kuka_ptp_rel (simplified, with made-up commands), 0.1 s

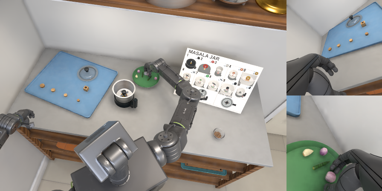R joints 62 59 -69 65 70 -44 14, 622 -469 19, 0 0 -100, 99 -11 0, 30, tips 12 18 105, 20 61 105, 5 61 105, -8 34 55, -18 33 49. L joints 90 66 -92 109 72 -56 30, 544 253 140, 0 0 -100, -94 33 1, 44, tips 13 -11 105, 20 -68 105, 5 -68 105, -8 -34 55, -18 -33 50. Torso joints 665. Base. Camera -97 34 1082, 46 -31 -83, -49 -87 5

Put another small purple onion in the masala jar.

R: PTP_REL {A1 -0.14, A2 -0.06, A3 -0.01, A4 0.00, A5 -0.10, A6 0.12, A7 0.12}
R: GRIP(19.6)
L: GRIP(44.7)
